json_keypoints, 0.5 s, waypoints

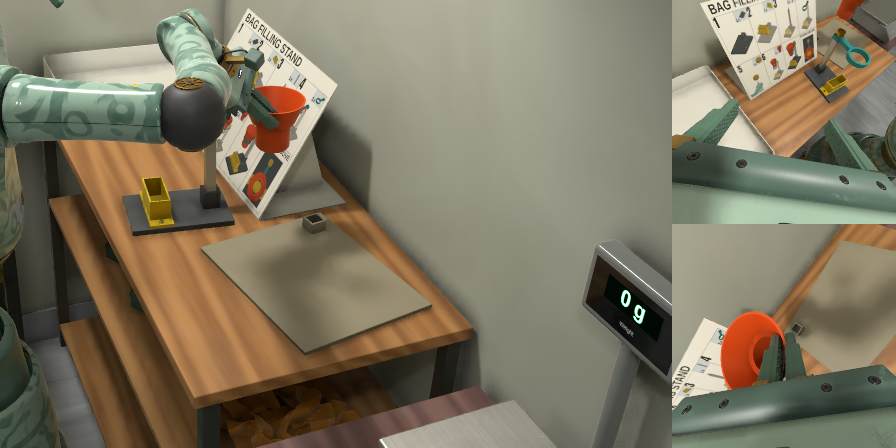R 560 -77 260, 69 1 -72, -40 -83 -39, 6. L 309 448 308, 59 -50 -63, -67 -74 -4, 110. Camera 103 -1533 1003, 32 79 -52, 94 -33 8
{"right": {"points": [476.7, -78.3, 346.5, 564.9, -66.7, 264.9, 554.7, -88.3, 254.9]}, "left": {"points": [237.8, 507.5, 384.2, 265.1, 399.5, 305.4, 352.5, 495.6, 311.2]}}

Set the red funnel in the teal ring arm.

{"right": {"points": [387.7, 0.7, 397.0, 468.1, 31.2, 312.7, 464.6, 13.0, 305.1]}, "left": {"points": [237.5, 507.7, 384.3, 264.9, 399.7, 305.4, 352.3, 495.8, 311.3]}}
